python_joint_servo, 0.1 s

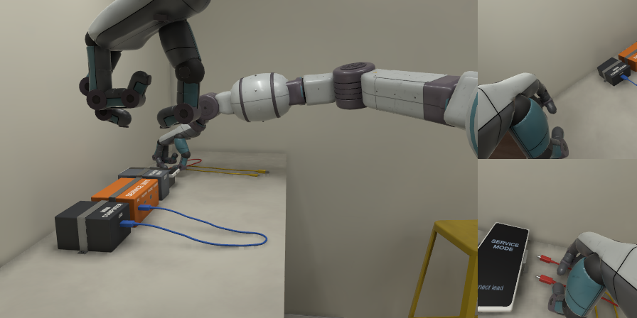R joints -37 107 58 61 99 -42 20, 799 -816 15, 9 14 -99, 86 -51 0, 7, tips 24 39 133, 26 78 135, 9 54 93. L joints 152 36 -94 109 82 -76 63, 724 6 275, 0 0 -100, -98 22 0, 16, tips 24 -32 133, 25 -84 135, 9 -54 93. Torso joints 319. Base. Camera 642 444 337, -5 -97 -22, -100 5 0
right.servo_j([-0.648, 1.866, 1.004, 1.058, 1.735, -0.728, 0.349])
right.gripper.move(0.007)
right.move_thumb(0.024, 0.039, 0.133)
right.move_index(0.026, 0.078, 0.135)
right.move_middle(0.009, 0.054, 0.093)
left.servo_j([2.647, 0.627, -1.645, 1.899, 1.434, -1.324, 1.101])
left.gripper.move(0.016)
left.move_thumb(0.024, -0.032, 0.133)
left.move_index(0.025, -0.084, 0.135)
left.move_middle(0.009, -0.054, 0.093)
torso.move(0.319)
base.move(0.000, 0.000, 0.000)

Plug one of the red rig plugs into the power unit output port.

right.servo_j([-0.668, 1.872, 1.001, 1.048, 1.758, -0.718, 0.339])
right.move_thumb(0.024, 0.038, 0.133)
right.move_index(0.026, 0.077, 0.135)
left.gripper.move(0.017)
left.move_thumb(0.025, -0.032, 0.133)
left.move_index(0.025, -0.084, 0.136)
